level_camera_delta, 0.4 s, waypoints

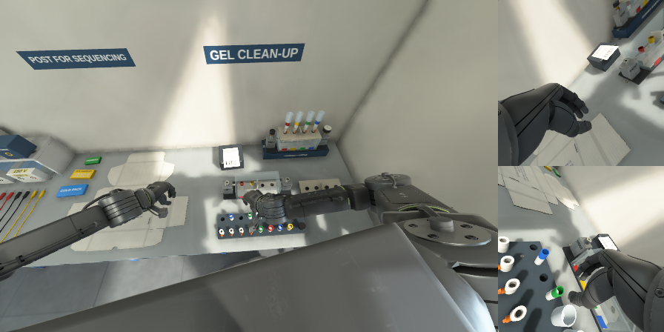R 7 640 235, 0 100 1, -59 -1 81, 27, tips 13 19 104, 20 59 105, 5 59 105, -9 34 54, -19 34 48. L -277 551 230, 0 100 0, -6 0 -100, 12, tips 12 -27 105, 20 -52 105, 6 -51 105, -8 -34 55, -18 -33 50. Base. Head -14 56. Camera 1531, 0 83 56, 100 0 0

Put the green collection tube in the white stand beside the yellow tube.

R499509479500496500501t500500500i500500500m500500500r500499502l500500501 L500500500500500500501t500500500i500499500m500498500r500500499l499500499 B500500500
